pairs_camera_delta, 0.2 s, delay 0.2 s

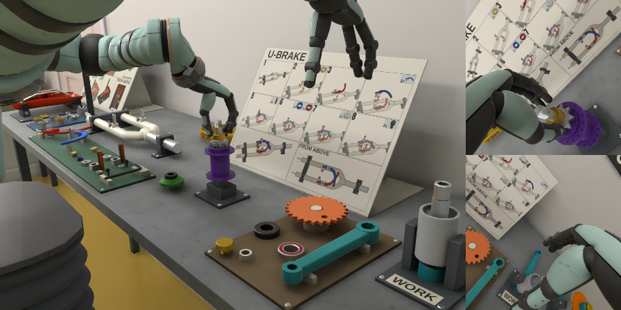R 132 -102 560, 4 94 33, 80 -22 56, 81, tips 13 -10 103, 18 89 104, 3 90 105. L -28 -52 874, 4 94 33, -78 23 -58, 31, tips 13 -17 105, 20 -61 105, 6 -62 106. Base. Camera 1203, -4 -94 -33

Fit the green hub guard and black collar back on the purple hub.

R: position x=+0 y=+0 z=+0 | L: position x=-12 y=-44 z=-9 rotation rx=-0.1 ry=+0.1 rz=+0.0 grip=+22 thumb thumb_x=+0 thumb_y=+13 thumb_z=+0 index index_x=+0 index_y=-13 index_z=+0 middle middle_x=+0 middle_y=-12 middle_z=+0 | base forward=+0 left=+0 turn_left=+0.0
